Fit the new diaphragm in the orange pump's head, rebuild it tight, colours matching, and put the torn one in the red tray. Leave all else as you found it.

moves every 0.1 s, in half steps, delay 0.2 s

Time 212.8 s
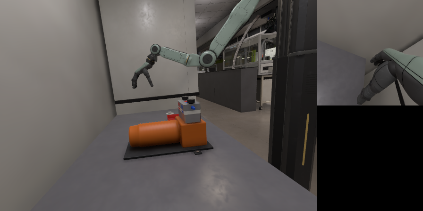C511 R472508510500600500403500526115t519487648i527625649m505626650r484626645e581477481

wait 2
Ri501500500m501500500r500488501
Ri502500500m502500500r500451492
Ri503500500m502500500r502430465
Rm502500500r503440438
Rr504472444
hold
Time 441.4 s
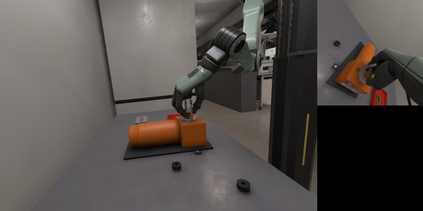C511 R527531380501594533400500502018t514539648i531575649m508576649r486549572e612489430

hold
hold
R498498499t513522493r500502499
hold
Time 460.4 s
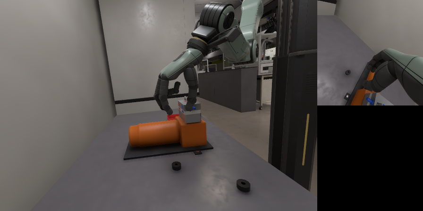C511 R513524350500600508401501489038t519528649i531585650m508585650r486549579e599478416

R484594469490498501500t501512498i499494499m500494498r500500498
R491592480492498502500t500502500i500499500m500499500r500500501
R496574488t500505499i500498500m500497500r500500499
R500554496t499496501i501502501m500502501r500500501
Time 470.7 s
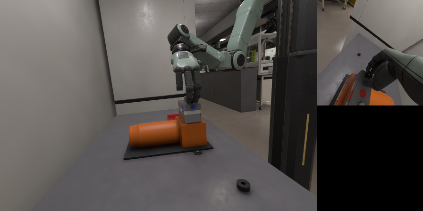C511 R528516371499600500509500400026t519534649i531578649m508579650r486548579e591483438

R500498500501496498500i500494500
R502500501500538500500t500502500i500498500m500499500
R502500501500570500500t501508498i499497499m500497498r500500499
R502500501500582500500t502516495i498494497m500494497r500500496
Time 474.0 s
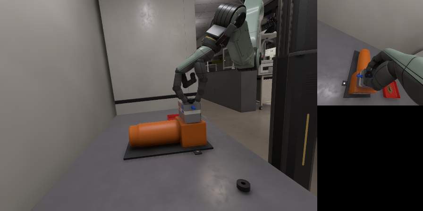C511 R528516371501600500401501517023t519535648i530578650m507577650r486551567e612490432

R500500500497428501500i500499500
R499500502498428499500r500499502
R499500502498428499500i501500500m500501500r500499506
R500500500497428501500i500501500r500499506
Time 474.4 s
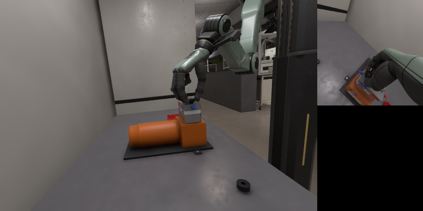C511 R528516371500600501408501462024t519534648i530578650m508578650r486551567e613492440

R500500500497428501500r500499505
R500500500500428500500r500499505
R500500500500428500500r500499505
R499498502499426497500m501500500
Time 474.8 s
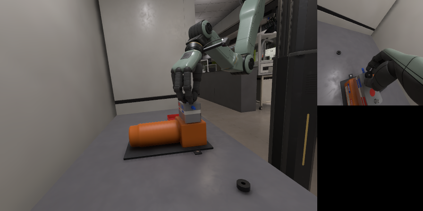C511 R528517371500600501441500419025t519534648i531579650m508579650r487549574e607491442

R499498502499422497500t500499501r500500503
R498500499499418497500
R498500499499416497500
R500498500498432499500t500503500i500497500m500498500
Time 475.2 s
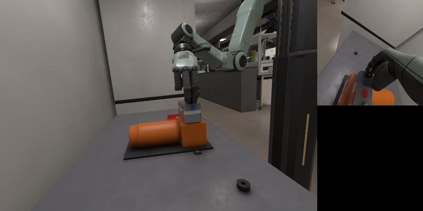C511 R528517371499600501496501400026t519534649i530579650m508579650r487548579e594485439

R499498502500466500500t500506500i500495500m500495500
R502498501501504498500
R502498501501546498500t500503499i500499499m500499499
R502500501500574500500t502512496i499495498m499496498r500500498
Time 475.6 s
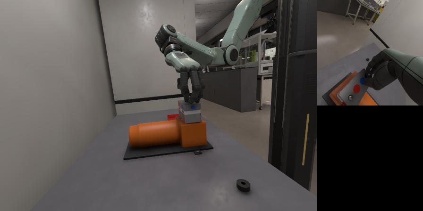C511 R527517371500600500534500406021t519536649i531576650m509576650r487549580e588480436

R502500501500582500500t503520493i499491497m499492496r500500496
R503498499500580500500t504524492i498488497m499489496
R501498498499576502500i498488496r500500496
R501498498499574502500t504523492i498488496m500489495r500500497
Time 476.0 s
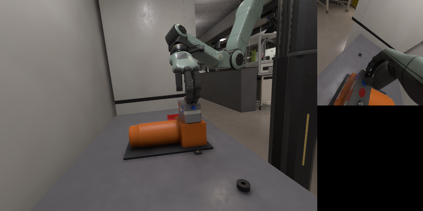C511 R527517372501600501482501402018t519539648i531576650m508576649r487549577e601488441

R501498498501572503500i498488496m500490496r500500497
R501498498502570501500r500501497
R501498498500572500500r500501497
R500498500499570502500
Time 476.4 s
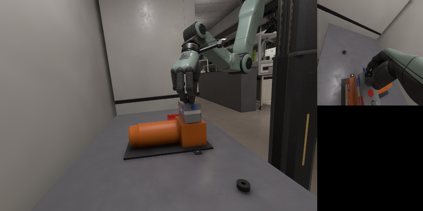C511 R528517371501600500432501426017t518539648i531575650m508575649r487549573e611492442

R500498500501570503500r500501497
R501498498502572501500
R500498500502572501500
R500498500500574500500t504524492r500501498
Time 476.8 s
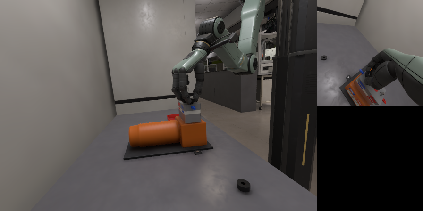C511 R528517371500600500404500472017t519539648i531575650m508575649r486550569e614492437

R498498499500578500500
R498498499503580499500
R500498500503580499500t504522493i498489497m499491496
R500498500500556500500t502510498i499495499m500496499
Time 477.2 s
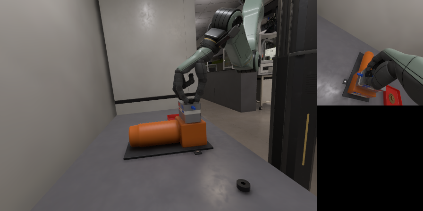C511 R528517371500600499404500529017t519538648i531575650m508575649r486551567e610487427

R499498502500522500500t499500500i500500499m501500500
R499498502501500498500t500499500i500501500m500501500
R499498502501490498500
R500500500500466500500t500500499i500501500m500501499
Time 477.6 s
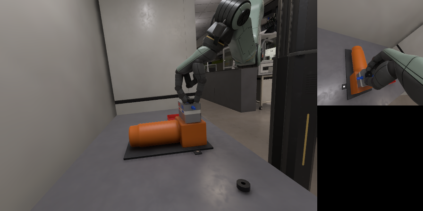C511 R528517371500600500419500559020t518536649i531576650m509575650r486551567e607484421

R502500501500438500500t500500499i500502500m500502500
R501500503500424500500
R501500503498420499500i500501500
R502500501498422499500i500499500
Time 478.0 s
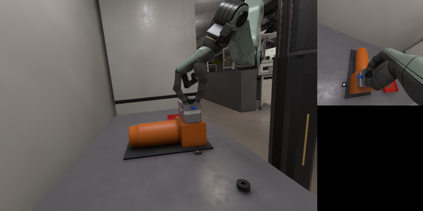C511 R528517371501600501404500529023t519535648i531578650m508577649r486551567e611488429

R500500500497426501500t500499500i500499500r500499502
R500500500497430501500
R499500502497432501500
R499500502498430499500
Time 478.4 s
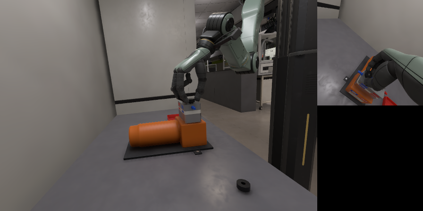C511 R528517371501600501404501472024t519535648i531578650m508578649r486551568e613492439

R499500502500430500500r500499503
R500500500498430499500i500501500r500499504
R500500500498428499500
R499500502498426499500
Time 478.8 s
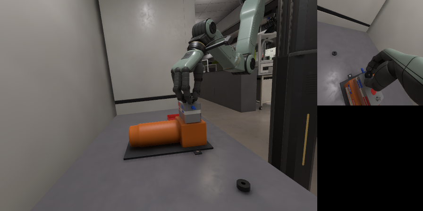C511 R528517371500600501432501427024t519534648i531578650m508578649r487550570e609491442

R499500502498424499500
R498498499499422497500r500500502
R498498499501420498500
R500500500501418498500
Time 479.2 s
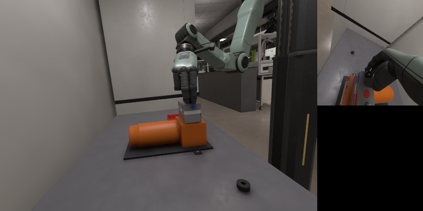C511 R528517371499600500483500402025t519534648i531578650m508578649r487549573e598486440

R500500500499434497500t501501501i500497500m500498501r500499506
R499498502498468499500t501503501i500495500m500496501r500499505
R501498503500510500500m500495500
R502500501501552498500t500502500i500499500m500499500
